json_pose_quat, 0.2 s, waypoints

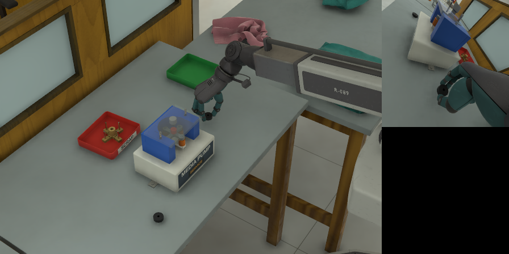R 682 -40 46, 0 -1 -100, 55 84 0, 22, tips 15 29 121, 24 66 123, 7 67 122, -8 29 69, -17 30 60. Base. Camera -128 1194 1337, 43 -60 -67, -82 -57 -2
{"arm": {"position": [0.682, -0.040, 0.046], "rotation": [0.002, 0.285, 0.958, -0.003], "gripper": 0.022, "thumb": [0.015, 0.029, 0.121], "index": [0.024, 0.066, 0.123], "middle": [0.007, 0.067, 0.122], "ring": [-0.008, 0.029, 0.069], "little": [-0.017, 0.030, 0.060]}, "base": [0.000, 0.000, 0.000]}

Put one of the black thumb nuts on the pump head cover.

{"arm": {"position": [0.681, -0.032, 0.091], "rotation": [0.002, 0.244, 0.970, -0.001], "gripper": 0.008, "thumb": [0.016, 0.043, 0.117], "index": [0.023, 0.059, 0.121], "middle": [0.006, 0.059, 0.120], "ring": [-0.008, 0.028, 0.066], "little": [-0.016, 0.031, 0.058]}}
